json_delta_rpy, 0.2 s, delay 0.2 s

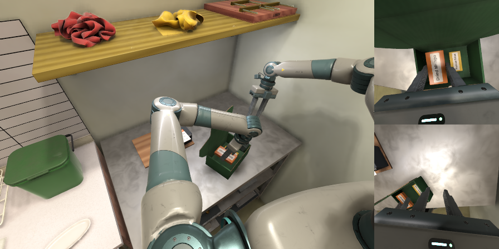R 693 -236 180, -17 20 -97, -2 -98 -20, 44. L 524 -35 90, 21 18 -96, 64 -77 0, 57. Base. Camera 50 233 809, 71 -10 -70, -15 -99 -1

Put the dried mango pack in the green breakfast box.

{"left": {"position": {"x": 0.5, "y": 0.2, "z": -18.2}, "grip": 0.43}}
